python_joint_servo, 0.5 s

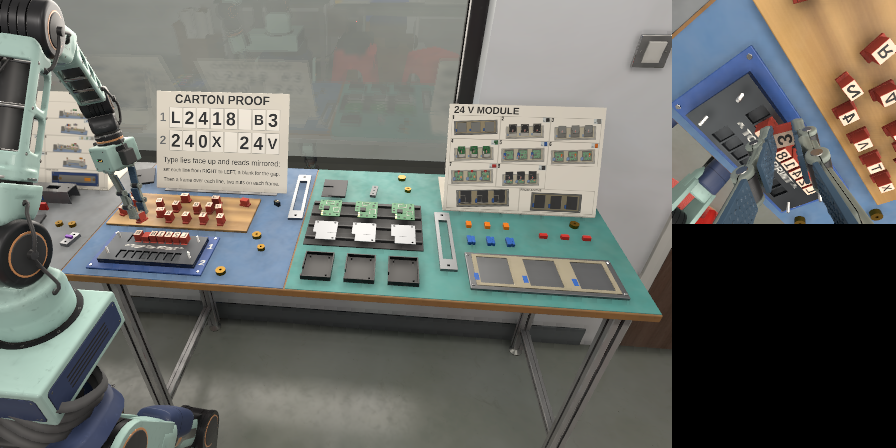R joints 4 35 20 103 -22 56 -45, 470 53 80, -15 -16 -98, 95 -30 -10, 20. Torso joints 336. Base. Camera -456 -591 746, 80 10 -59, 11 -99 -2
arm.servo_j([0.076, 0.609, 0.355, 1.805, -0.382, 0.984, -0.783])
arm.gripper.move(0.020)
torso.move(0.336)
base.move(0.000, 0.000, 0.000)

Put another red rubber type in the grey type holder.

arm.servo_j([0.006, 0.586, 0.397, 1.911, -0.488, 0.960, -0.881])
arm.gripper.move(0.011)
